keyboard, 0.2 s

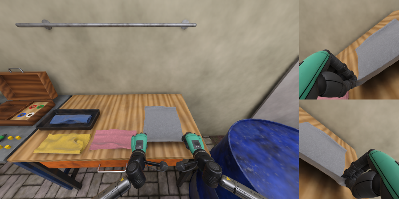R 200 533 307, 0 86 51, -2 -51 86, 0, tips 14 49 121, 23 52 126, 4 53 126, -13 47 121, -27 49 109. L -33 529 303, 0 86 50, 0 50 -86, 0, tips 15 -45 124, 22 -53 126, 4 -45 125, -13 -47 121, -28 -49 110. Base. Head 0 34. Camera 1389, 0 61 79, 100 0 0

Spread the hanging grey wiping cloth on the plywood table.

R> a1 f8 s7 k1 L> f8 s8 k1
